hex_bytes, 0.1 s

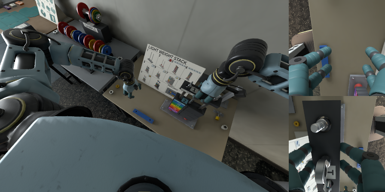R 251 391 192, 3 100 3, -56 4 -83, 43, tips 19 -49 131, 19 11 132, -19 10 132, -19 -49 131. L -78 551 293, 1 100 0, 56 0 83, 58, tips 19 57 131, 19 -17 131, -19 -17 131, -19 58 131. Base. Camera 716, 0 90 44, 100 0 0

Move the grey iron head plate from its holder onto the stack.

7FE80485B800800800C0B8008008008008008008008008008008008008008008008008008007AB800800800800800800800800800800800800800800800
